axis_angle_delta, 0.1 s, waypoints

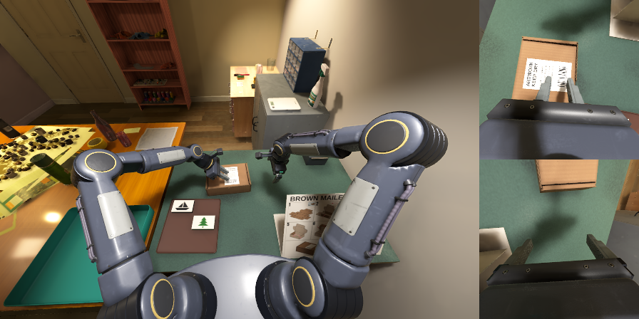R 514 -215 172, 26 1 -97, 97 2 26, 110. L 545 8 117, 2 -60 -80, -100 -2 -1, 30. Base. Head -6 48. Camera 53 -9 781, 66 -7 -74, -10 -99 0

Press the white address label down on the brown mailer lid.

right position: -0.1 0.0 0.1; rotation: -0.35 -0.74 -0.57 0.6
left position: -0.5 3.9 2.1; rotation: 0.97 -0.24 0.07 7.1; gripper: 7.0
base: 0.0 0.0 0.0
head: 0.2 0.0
